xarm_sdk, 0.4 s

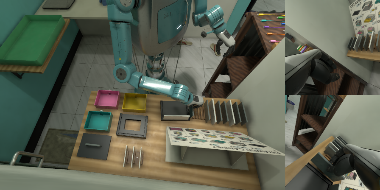R 477 -144 86, -4 4 -100, 65 76 0, 2, tips 15 38 124, 21 55 125, 5 55 125. L 391 152 227, 8 7 -99, -96 -25 -9, 16, tips 15 -31 124, 21 -62 125, 4 -62 125. Base. Camera 601 -555 878, -40 26 -88, 63 77 -6
right.set_servo_cartesian([476.8, -144.4, 86.1, 179.9, -3.0, 139.6])
right.set_gripper_position(16)
right.move_thumb(15.5, 38.5, 124.2)
right.move_index(21.2, 55.4, 125.0)
right.move_middle(4.8, 55.2, 125.5)
left.set_servo_cartesian([390.5, 151.8, 227.1, -174.6, 2.5, -75.1])
left.set_gripper_position(144)
left.move_thumb(15.3, -31.0, 124.4)
left.move_index(21.1, -62.2, 125.4)
left.move_middle(4.2, -62.4, 125.4)
base.move(0.0, 0.0, 0.0)

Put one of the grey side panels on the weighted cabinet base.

right.set_servo_cartesian([471.1, -150.4, 82.3, 178.9, -2.0, 140.7])
right.set_gripper_position(1)
right.move_thumb(17.1, 53.9, 117.7)
right.move_index(20.4, 46.0, 121.3)
right.move_middle(4.9, 48.8, 122.6)
left.set_servo_cartesian([390.3, 151.9, 227.1, -174.6, 2.5, -75.1])
left.set_gripper_position(145)
left.move_thumb(15.4, -30.8, 124.4)
left.move_index(21.0, -62.2, 124.7)
left.move_middle(4.3, -62.6, 125.5)
base.move(0.1, 0.1, 0.0)
